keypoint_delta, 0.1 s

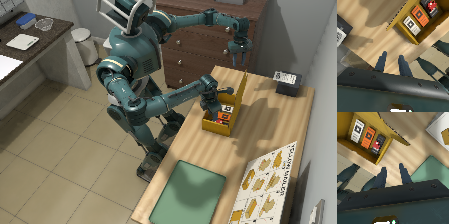R 123 945 793, 14 99 6, 37 0 -93, 34. L 293 938 1134, 2 98 -18, -99 0 -11, 33. Base. Camera 1153, -6 75 66, 100 8 0

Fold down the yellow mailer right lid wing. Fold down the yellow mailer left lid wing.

R515489483487500502510500515 L518493471492499509492499487 B500500500
